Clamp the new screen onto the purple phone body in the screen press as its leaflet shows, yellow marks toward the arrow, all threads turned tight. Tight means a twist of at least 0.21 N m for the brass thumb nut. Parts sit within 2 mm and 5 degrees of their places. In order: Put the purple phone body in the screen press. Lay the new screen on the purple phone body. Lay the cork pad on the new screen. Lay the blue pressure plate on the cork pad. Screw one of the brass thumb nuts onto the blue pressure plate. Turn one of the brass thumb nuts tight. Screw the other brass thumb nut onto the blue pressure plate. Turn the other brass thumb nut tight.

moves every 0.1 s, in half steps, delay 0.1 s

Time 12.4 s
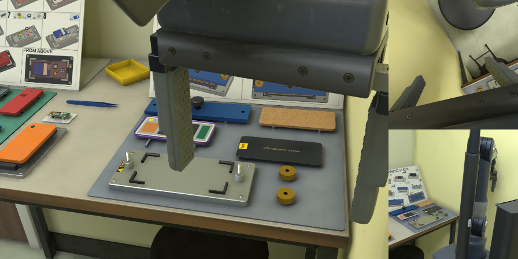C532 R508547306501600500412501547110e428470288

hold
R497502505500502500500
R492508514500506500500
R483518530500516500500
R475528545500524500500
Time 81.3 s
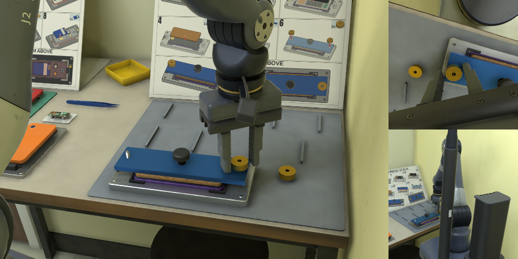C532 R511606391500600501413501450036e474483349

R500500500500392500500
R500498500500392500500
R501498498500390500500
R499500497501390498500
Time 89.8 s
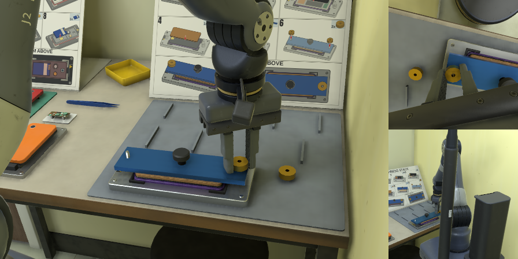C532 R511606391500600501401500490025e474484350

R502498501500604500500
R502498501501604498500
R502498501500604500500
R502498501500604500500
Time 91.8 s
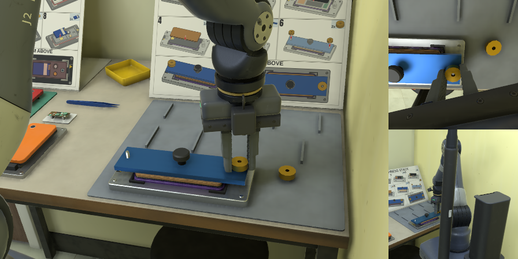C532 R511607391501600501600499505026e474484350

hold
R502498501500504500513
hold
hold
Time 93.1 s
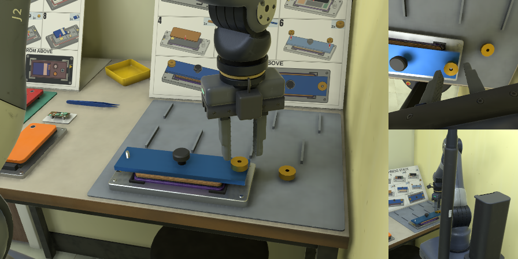C532 R513600392500600501595499531039e472482347

R525498505501396498500
R525500505500392500500
R523500504500394500500
R525500505501394498500
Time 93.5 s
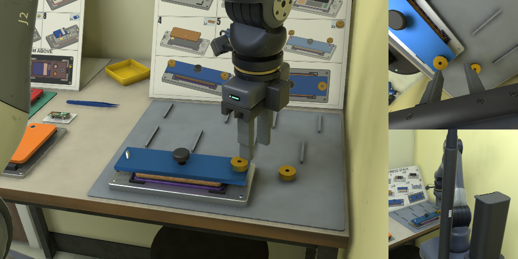C532 R519600393500600501545499589039e475484348

R525500505501392498500
R525500505500392500500
R525498505500394500500
R523500504501394498500
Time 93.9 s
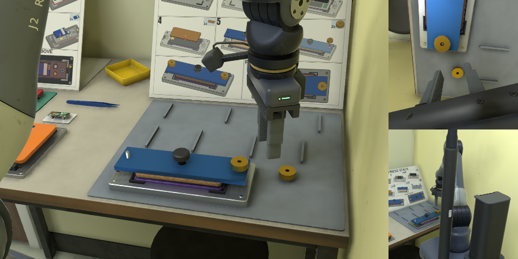C532 R524600394500600501467499594039e479486349

R525498505501392498500
R523500504501398498500
R520510502501414498500
R515520502500434500500
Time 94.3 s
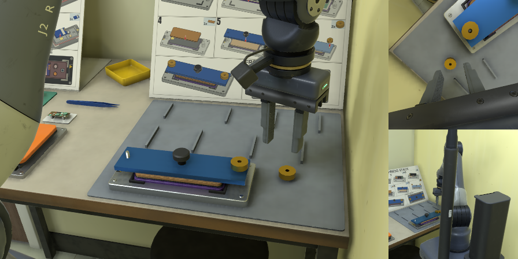C532 R529600395500600501410499544039e482488351

R508528502500462500500
R502534501500486500500
R498522499
hold
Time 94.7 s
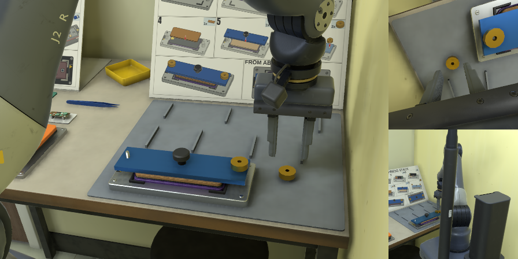C532 R531607396499600501402499521039e485491353

R499498497
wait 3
R498498499
hold
R498498499
hold
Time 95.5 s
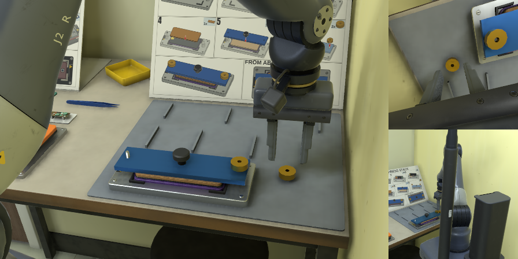C532 R531607396500600501402499521039e485491353

hold
R499510497501504498500
R499522497499506497500
R500530496498506499500
R501532498500506500500
R499526497
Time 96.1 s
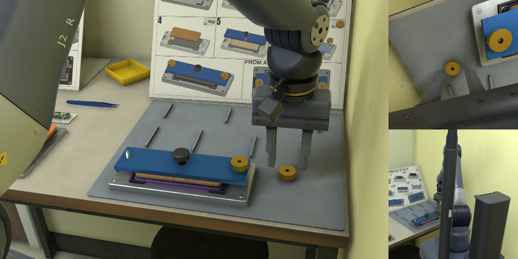C532 R531612395500600501403500525039e487494355

R498516499500502500500
hold
hold
R501498498501500498461
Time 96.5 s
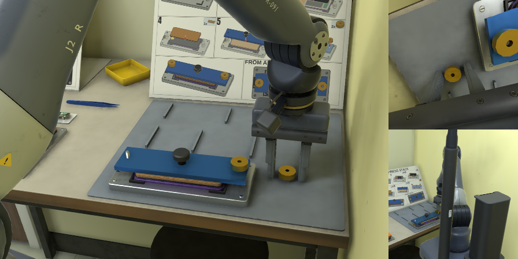C532 R531615395500600500404500527039e488495356

hold
R501500498500500500500
hold
R498500499
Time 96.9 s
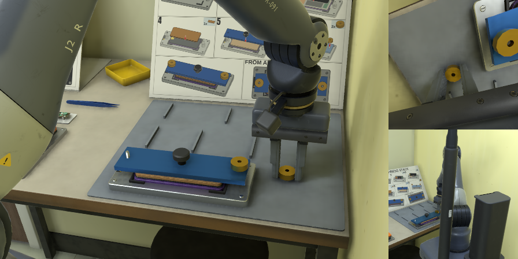C532 R531615395501600501404500527025e488495356

hold
hold
R498482499
R498462499
R496440500500496500500
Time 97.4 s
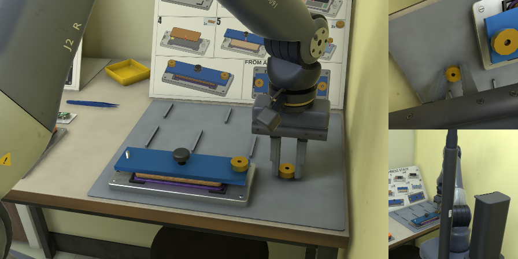C532 R531611395501600501404501527025e486493355

R490428501500486500500
R469444503500462500500
R447468505502436501500
R430488507500414500500
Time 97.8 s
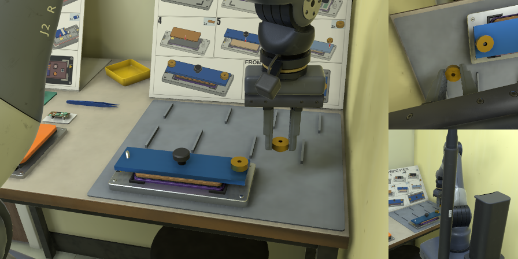C532 R524600396501600501400501499025e478486350

R420496508500402500500
R413498509500396500500
R415498508502396501500
R415498510502394501500
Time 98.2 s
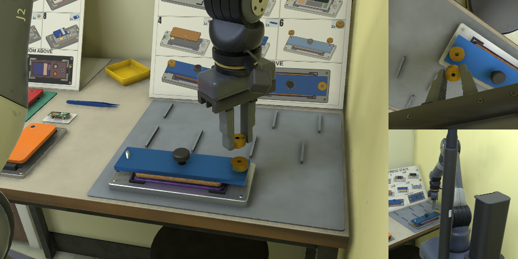C532 R506599398501600501429501429025e469482350

R417498509500396500500
R415498508500396500500
R415500510500396500500
R415500510500394500500
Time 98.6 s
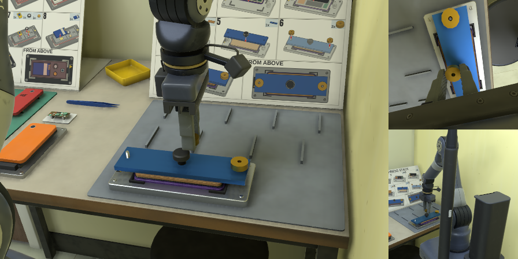C532 R487600400500600501501501400025e460479349

R417498509499396502500
R420498508499400502500
R425502507500406500500
R444510506500430500500
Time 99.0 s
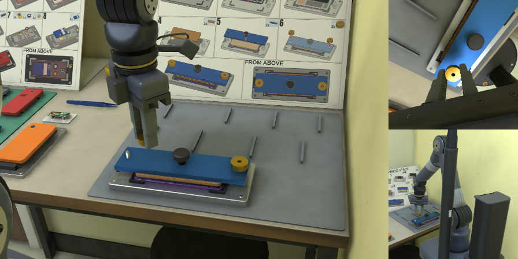C532 R469600402501600500570500428025e452478349

R466516504500456500500
R486512501501478503500
R497504498
hold
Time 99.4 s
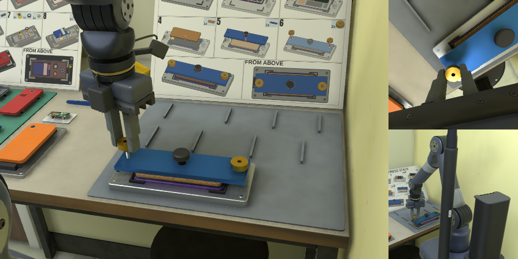C532 R465602403500600501583501444025e451478351

hold
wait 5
R501502498501500498500
R501506498
R501510498
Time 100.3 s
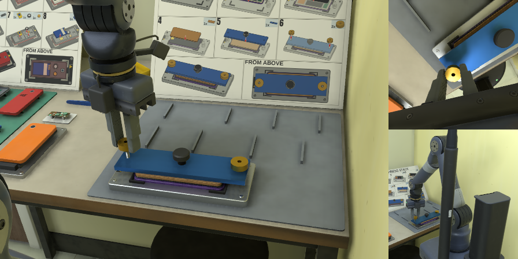C532 R465603403500600501583500444025e451478351

R500510500
R500508500
R501506498
R501504498
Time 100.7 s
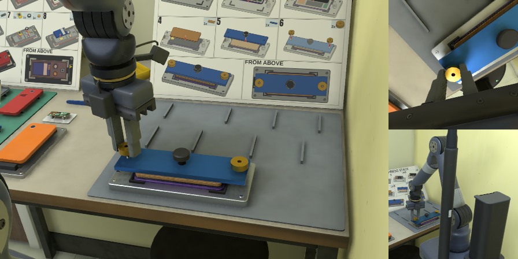C532 R465605403500600501583500444025e451479353

hold
hold
R501500498500544500500
R501500498500590500500
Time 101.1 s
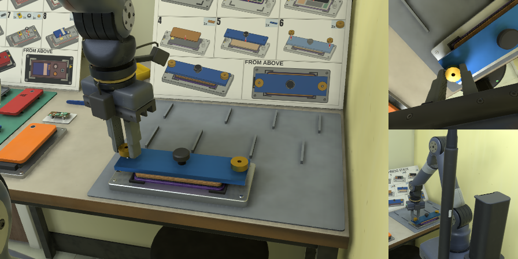C532 R465605403500600501575500434025e451479353

R501500498500606500500
R501500498502608501500
R501500498502608501500
R500500500502606501500
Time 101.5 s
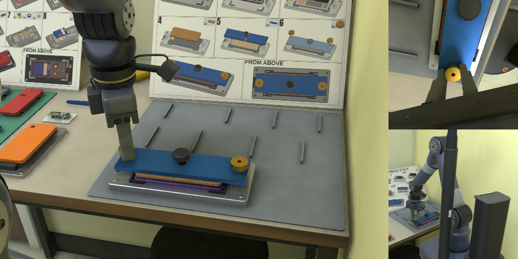C532 R465605403500600501504501400025e451479353

R500500500502606501500
R500500500502608501500
R500500500502608501500
R500500500502608501500
